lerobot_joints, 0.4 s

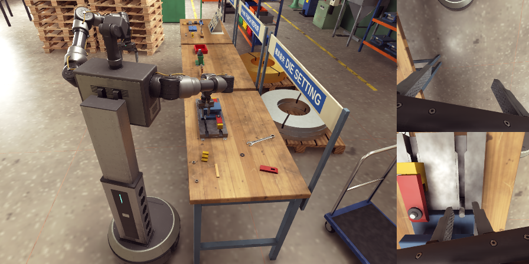R joints 73 43 -94 86 -73 -12 102, 525 -349 117, 1 -1 -100, -50 87 -1, 34. L joints 125 19 -126 83 -72 35 149, 590 230 446, 0 0 -100, 0 100 0, 110. Torso joints 929. Base. Camera -960 -649 1163, 76 18 -62, 24 -97 1
{"right_j1.pos": 72.9, "right_j2.pos": 42.8, "right_j3.pos": -94.3, "right_j4.pos": 85.7, "right_j5.pos": -72.7, "right_j6.pos": -11.9, "right_j7.pos": 101.6, "right_grip.pos": 31, "left_j1.pos": 125.0, "left_j2.pos": 19.2, "left_j3.pos": -125.6, "left_j4.pos": 82.8, "left_j5.pos": -71.9, "left_j6.pos": 35.4, "left_j7.pos": 148.8, "left_grip.pos": 100, "t1.pos": 929.0, "forward.pos": 0.0, "left.pos": 0.0, "turn_left.pos": 0.0}

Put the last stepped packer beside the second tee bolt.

{"right_j1.pos": 71.9, "right_j2.pos": 53.8, "right_j3.pos": -101.2, "right_j4.pos": 105.6, "right_j5.pos": -67.7, "right_j6.pos": -17.0, "right_j7.pos": 63.6, "right_grip.pos": 38, "left_j1.pos": 124.9, "left_j2.pos": 19.2, "left_j3.pos": -125.6, "left_j4.pos": 82.9, "left_j5.pos": -71.8, "left_j6.pos": 35.2, "left_j7.pos": 148.9, "left_grip.pos": 100, "t1.pos": 929.8, "forward.pos": 0.0, "left.pos": 0.0, "turn_left.pos": 0.0}
